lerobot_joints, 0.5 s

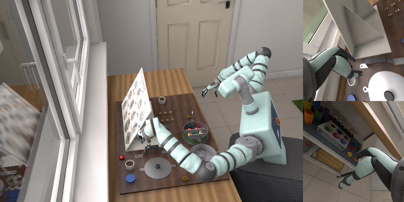R joints 73 136 -86 127 136 -14 -31, 429 -462 698, 0 0 -100, 97 26 0, 81, tips 13 -10 103, 18 89 104, 3 90 105. L joints 113 88 -59 84 130 -92 24, 655 328 924, -4 2 -100, -87 50 4, 21, tips 13 -16 105, 13 -62 106, 5 -36 62. Torso joints 35. Base. Camera 280 1259 1954, 26 -75 -61, -95 -30 -4
{"right_j1.pos": 73.1, "right_j2.pos": 135.7, "right_j3.pos": -86.2, "right_j4.pos": 126.9, "right_j5.pos": 136.4, "right_j6.pos": -14.0, "right_j7.pos": -31.4, "right_grip.pos": 100, "right_thumb_x.pos": 12.6, "right_thumb_y.pos": -10.4, "right_thumb_z.pos": 103.3, "right_index_x.pos": 17.8, "right_index_y.pos": 89.0, "right_index_z.pos": 104.3, "right_middle_x.pos": 3.4, "right_middle_y.pos": 89.6, "right_middle_z.pos": 105.3, "left_j1.pos": 113.0, "left_j2.pos": 87.7, "left_j3.pos": -59.4, "left_j4.pos": 84.4, "left_j5.pos": 130.3, "left_j6.pos": -91.7, "left_j7.pos": 24.4, "left_grip.pos": 26, "left_thumb_x.pos": 12.6, "left_thumb_y.pos": -15.8, "left_thumb_z.pos": 104.9, "left_index_x.pos": 12.8, "left_index_y.pos": -62.4, "left_index_z.pos": 105.6, "left_middle_x.pos": 5.3, "left_middle_y.pos": -36.1, "left_middle_z.pos": 62.1, "t1.pos": 35.1, "forward.pos": 0.0, "left.pos": 0.0, "turn_left.pos": 0.0}

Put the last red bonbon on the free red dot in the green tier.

{"right_j1.pos": 73.4, "right_j2.pos": 135.9, "right_j3.pos": -86.4, "right_j4.pos": 127.0, "right_j5.pos": 136.6, "right_j6.pos": -14.2, "right_j7.pos": -31.6, "right_grip.pos": 100, "right_thumb_x.pos": 12.6, "right_thumb_y.pos": -10.3, "right_thumb_z.pos": 103.3, "right_index_x.pos": 17.8, "right_index_y.pos": 89.0, "right_index_z.pos": 104.3, "right_middle_x.pos": 3.4, "right_middle_y.pos": 89.6, "right_middle_z.pos": 105.3, "left_j1.pos": 115.0, "left_j2.pos": 69.6, "left_j3.pos": -65.5, "left_j4.pos": 54.2, "left_j5.pos": 116.3, "left_j6.pos": -86.4, "left_j7.pos": 21.8, "left_grip.pos": 27, "left_thumb_x.pos": 12.6, "left_thumb_y.pos": -15.5, "left_thumb_z.pos": 104.9, "left_index_x.pos": 12.8, "left_index_y.pos": -61.9, "left_index_z.pos": 105.6, "left_middle_x.pos": 5.3, "left_middle_y.pos": -36.2, "left_middle_z.pos": 62.2, "t1.pos": 34.5, "forward.pos": 0.0, "left.pos": 0.1, "turn_left.pos": 0.0}
